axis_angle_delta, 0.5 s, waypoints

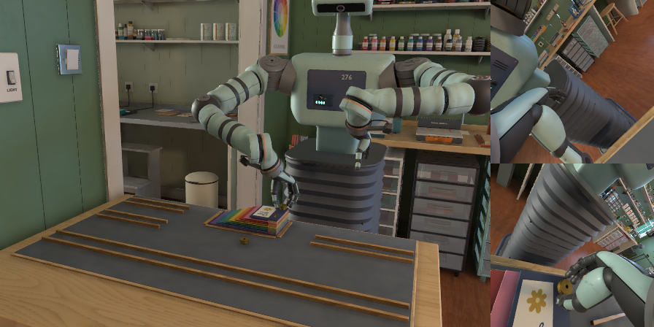R 382 -69 851, 0 0 -100, -81 58 0, 28, tips 12 19 105, 20 60 105, 5 59 105. L 329 131 980, -2 -4 -100, 100 1 -2, 81, tips 13 25 94, 18 -104 95, 3 -104 96. Base. Camera 1516 287 1267, -89 -38 -24, -39 92 2

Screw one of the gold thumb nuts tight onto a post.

right position: 0.0 0.0 -0.1; rotation: 0.00 0.01 1.00 11.7; gripper: 2.9; thumb: 0.0 0.0 0.0; index: 0.0 0.0 0.0; middle: 0.1 0.1 0.0
left position: 0.0 0.0 0.0; thumb: 0.0 0.0 0.0; index: 0.0 0.0 0.0; middle: 0.0 0.0 0.0
base: 0.0 0.0 0.0
